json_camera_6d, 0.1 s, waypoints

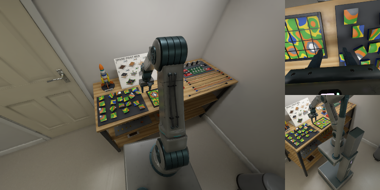R 31 -39 818, 1 66 75, -95 25 -21, 55. Base. Camera 715, 0 -66 -75
{"arm": {"position": [0.031, -0.039, 0.818], "rotation": [0.321, 0.710, -0.626, -0.947, 0.245, -0.206], "gripper": 0.055}, "base": [0.000, 0.000, 0.000]}

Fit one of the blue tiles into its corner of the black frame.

{"arm": {"position": [-0.012, -0.045, 0.866], "rotation": [0.289, 0.724, -0.627, -0.957, 0.220, -0.187], "gripper": 0.055}, "base": [0.000, 0.000, 0.000]}
